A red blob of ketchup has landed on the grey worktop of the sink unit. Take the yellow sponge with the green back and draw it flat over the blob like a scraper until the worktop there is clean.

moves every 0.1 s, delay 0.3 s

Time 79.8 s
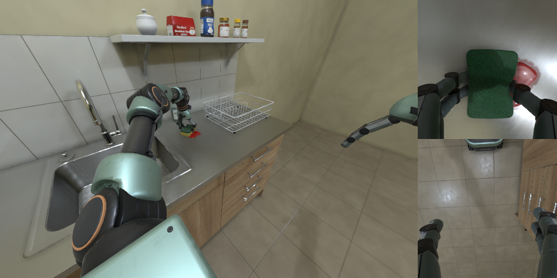C534 R609555316500600500438500579126t500425646i512574647m488574647e573521249 L467610442507598516591500459047t500535645i512471646m488471646e453536354

L505499494t500495500
L505499494
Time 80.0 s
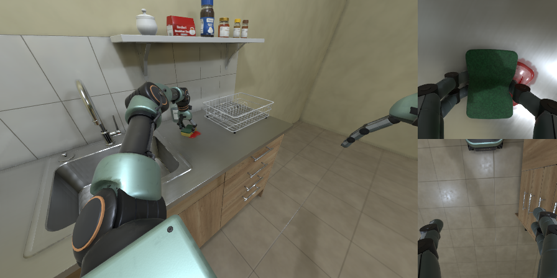C534 R609555316500600500438500579126t500425646i512574647m488574647e573521248 L468611441507598516591500459047t500535645i512471646m488471646e453536354

L505499494
L505499494i500505500
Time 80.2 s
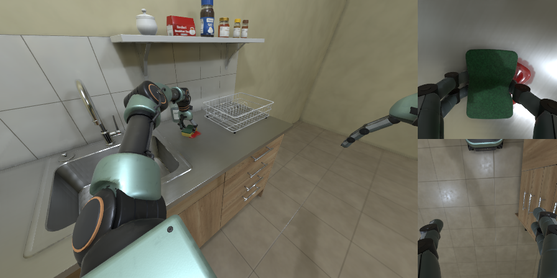C534 R609555316500600500438500579126t500425646i512574647m488574647e573521248 L469610441507598516591500459047t500535645i512471646m488471646e452535354

L505499494t500495499m500505500
L505499494
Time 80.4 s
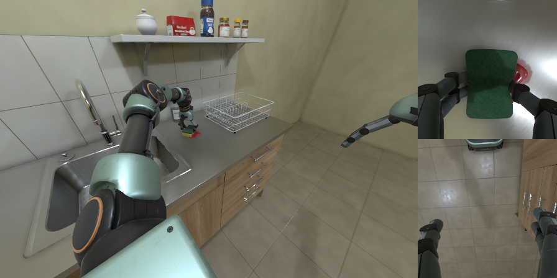C534 R609555316500600500438500579126t500425646i512574647m488574647e573521248 L470610440507598516591500459046t500535645i512471646m488471646e452534354

L504499494
L505500494t500495499i500506499
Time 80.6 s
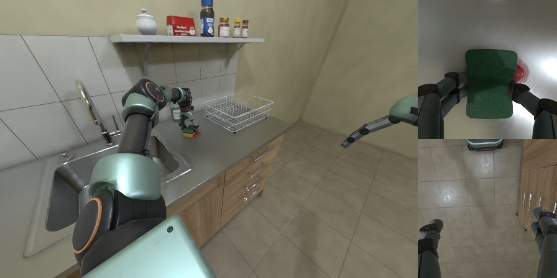C534 R609555316500600500438500579126t500425646i512574647m488574647e573521248 L471610439507598516591500459046t500535645i512471647m488471646e451533353

L505500495
L505499495
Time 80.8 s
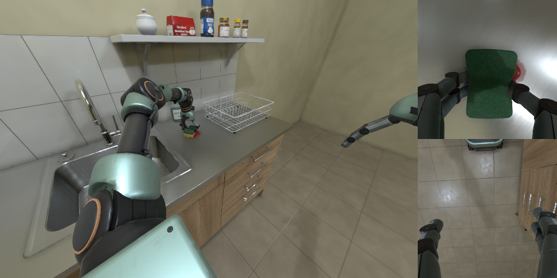C534 R609555316500600500438500579126t500425646i512574647m488574647e573521248 L472610438507598516591500459046t500534645i512471647m488471647e451533353

L505499494m500506499
L505499494
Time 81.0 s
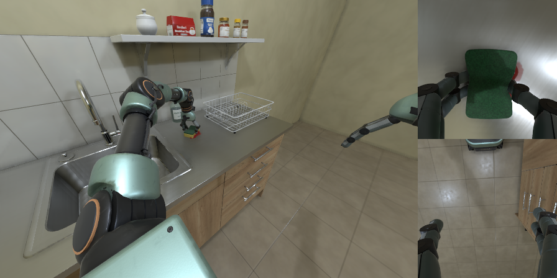C534 R609555316500600500438500579126t500425646i512574647m488574647e573521248 L473611438507598516591500459045t500534645i512471647m488471647e451532353

L505500494
L505499494
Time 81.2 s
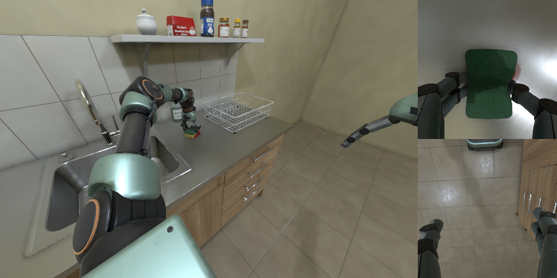C534 R609555316500600500438500579126t500425646i512574647m488574647e573521249 L474610437507598516591500459045t500534645i512471647m488471647e451532353

L505499495
L505499495
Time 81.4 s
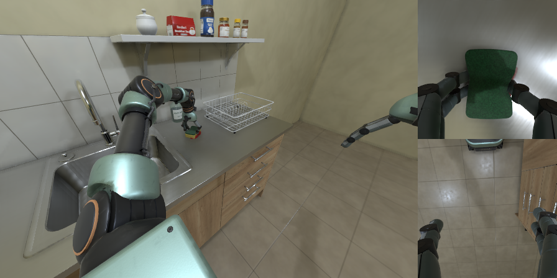C534 R609555316500600500438500579126t500425646i512574647m488574647e573521248 L475611436507598516591500459045t500534645i512472647m488472647e450531352

L505499495m500505499
L505499494
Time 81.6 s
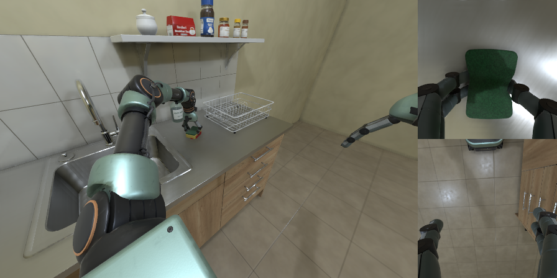C534 R609555316500600500438500579126t500425646i512574647m488574647e573521248 L476610436507598516591500459045t500534645i512472647m488472647e450531352

L505499494
L505499494
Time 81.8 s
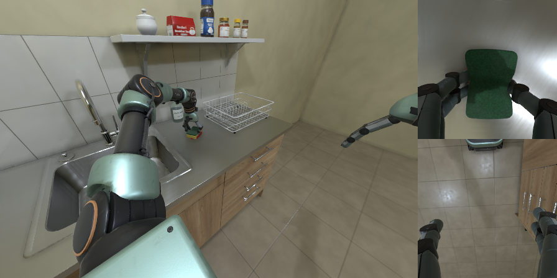C534 R609555316500600500438500579126t500425646i512574647m488574647e573521249 L477611435507598516591500459045t500534645i512472647m488472647e450531352

L505500495
L505500495500502500500
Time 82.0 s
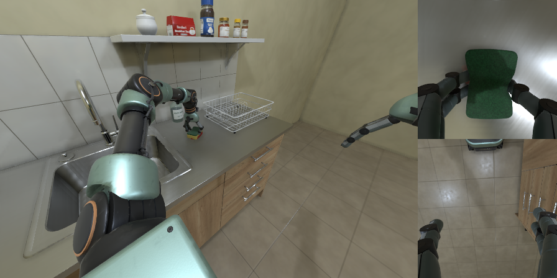C534 R609555316500600500438500579126t500425646i512574647m488574647e573521248 L478611434507598516591500459045t500534645i512472647m488472647e450530352

L505499494
L505499494500503500500
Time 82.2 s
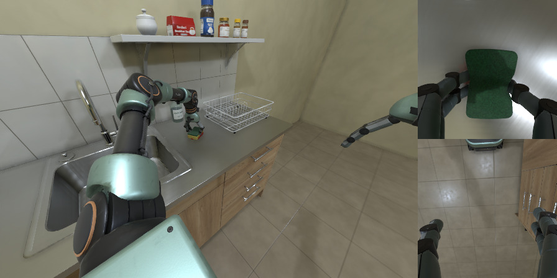C534 R609555316500600500438500579126t500425646i512574647m488574647e573521248 L479611433507598516591500459045t500534645i512472647m488472647e450530352

L504499495500503500500
L505499495500503499500
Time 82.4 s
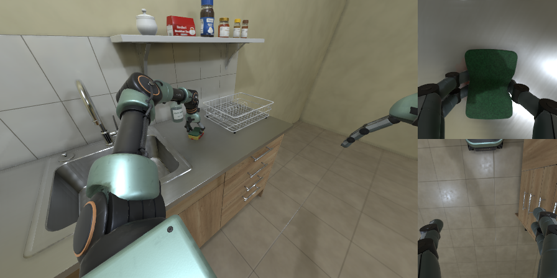C534 R609555316500600500438500579126t500425646i512574647m488574647e573521249 L480611433507598516590500457045t500534645i512472647m488472647e450529352

L505499495500503499500
L505499495500503500500
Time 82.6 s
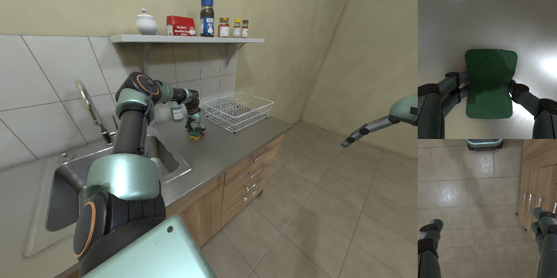C534 R609555316500600500438500579126t500425646i512574647m488574647e573521249 L481611432507598516590501456045t500534645i512472647m488472647e449529351

L505499495500502500500
L505499494500502500500
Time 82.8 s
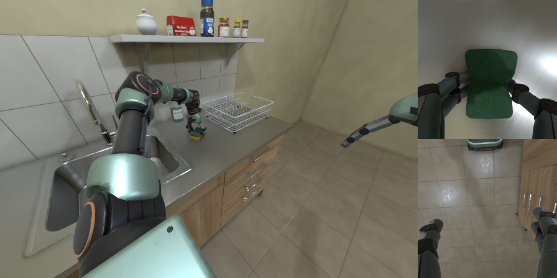C534 R609555316500600500438500579126t500425646i512574647m488574647e573521249 L482611431508598516589500454045t500534645i512472647m488472647e449529351

L505499494500503500500
L505499495500503500500
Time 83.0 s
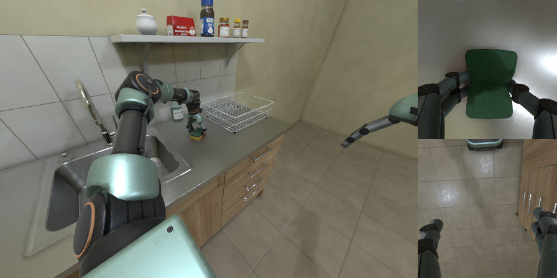C534 R609555316500600500438500579126t500425646i512574647m488574647e573521249 L483611431508598515588500452045t500534645i512472647m488472647e449528351

L505499495500503500500
L505500495500503500500
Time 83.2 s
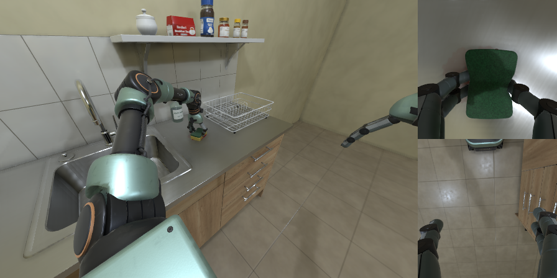C534 R609555316500600500438500579126t500425646i512574647m488574647e573521248 L484611430508598515587500451045t500534645i512472647m488472647e449528351

L505500495500503500500
L505499495500502499500
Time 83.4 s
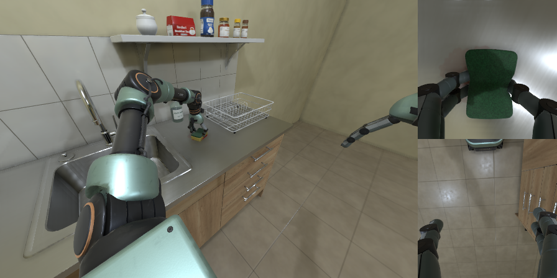C534 R609555316500600500438500579126t500425646i512574647m488574647e573521249 L485611429509598515586500449045t500534645i512472647m488472647e450527351

L505499495500502499500i500505499
L504499495500502500500
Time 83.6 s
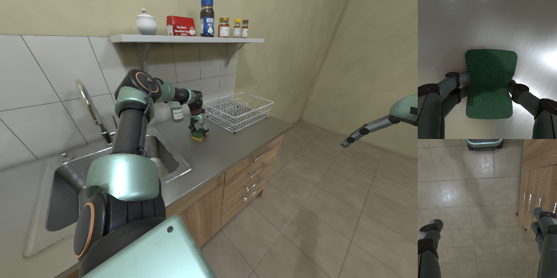C534 R609555316500600500438500579126t500425646i512574647m488574647e573521249 L487611429509598515585501447045t500534645i512472647m488472647e450527351

L504499494500502500500
L505499494
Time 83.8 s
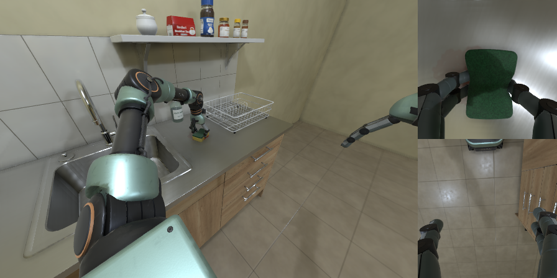C534 R609555316500600500438500579126t500425646i512574647m488574647e573521249 L487611428510598515584500446045t500534645i512472647m488472647e450527351

L505500495
L505500495
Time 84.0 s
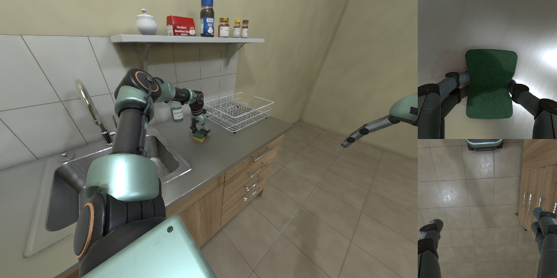C534 R609555316500600500438500579126t500425646i512574647m488574647e573521249 L488611427509598515583500444045t500534645i512472647m488472647e450527351

L505499495
L505499494
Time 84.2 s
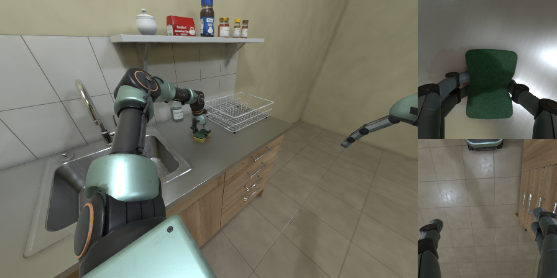C534 R609555316500600500438500579126t500425646i512574647m488574647e573521248 L489610427510598515583500444045t500534645i512472647m488472647e450526350

L505499494
L505499495
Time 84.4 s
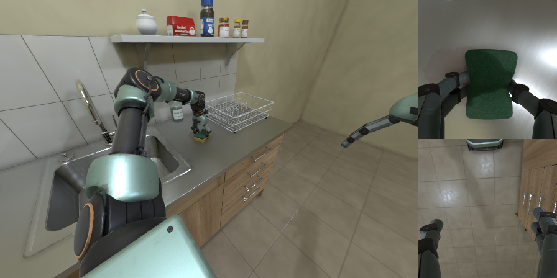C534 R609555316500600500438500579126t500425646i512574647m488574647e573521249 L490611426510598515583500444045t500534645i512472647m488472647e450526350

L505499495
L505500495
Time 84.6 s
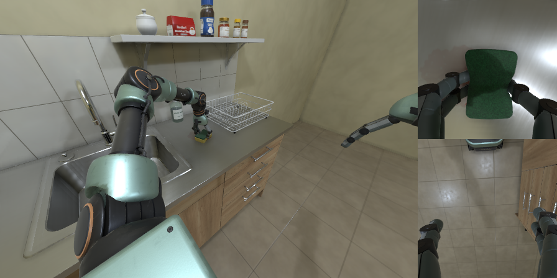C534 R609555316500600500438500579126t500425646i512574647m488574647e573521249 L491611425510598515583500444045t500534645i512472647m488472647e450526350

L505499495
L505499494
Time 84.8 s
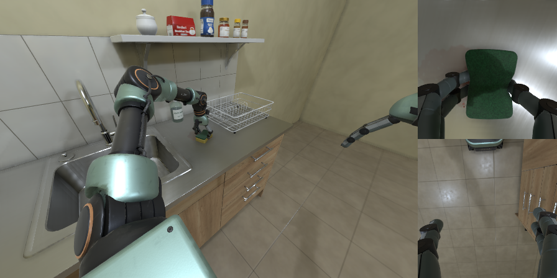C534 R609555316500600500438500579126t500425646i512574647m488574647e573521249 L492611425510598515583500444045t500534645i512472647m488472647e451525350

L505499494
L505499495
